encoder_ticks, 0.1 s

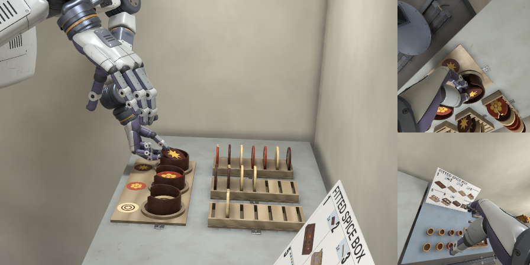R joints 74 46 -53 108 -124 95 -132, 587 -215 1217, 0 0 -100, 100 0 0, 96, tips 15 -12 123, 21 106 124, 4 106 125, -13 107 122, -28 104 102. L joints 20 86 -89 126 -10 -51 -64, 305 441 867, 86 34 -37, 35 14 93, 2, tips 15 -37 124, 23 -54 126, 6 -55 125, -10 -43 56, -22 -42 51. Torso joints 819. Base. Camera 1105 -1005 1511, -40 85 -33, 90 44 2
2894,2571,1447,3272,640,3126,550,96,15,-12,123,21,106,124,4,106,125,-13,107,122,-28,104,102,2276,3028,1037,3476,1930,1471,1325,2,15,-37,124,23,-54,126,6,-55,125,-10,-43,56,-22,-42,51,819,0,0,2048

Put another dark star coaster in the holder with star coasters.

2894,2571,1447,3273,640,3126,551,96,15,-12,123,21,106,124,4,106,125,-13,107,122,-28,104,102,2275,3016,1037,3461,1929,1474,1326,0,16,-51,119,22,-46,123,6,-49,122,-10,-43,56,-22,-42,51,819,0,0,2048
